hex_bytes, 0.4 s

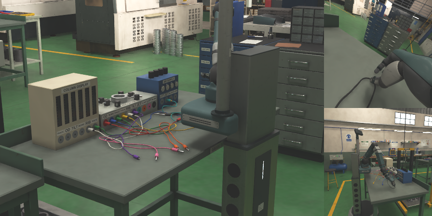R 284 727 2665, -25 94 23, 45 -10 89, 6, tips 15 32 124, 16 62 126, 6 43 75. Base. Camera 767, 0 28 96, 100 0 0

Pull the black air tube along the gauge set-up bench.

7E87FE8547F28047FFF09800800800800800800800800800800800800
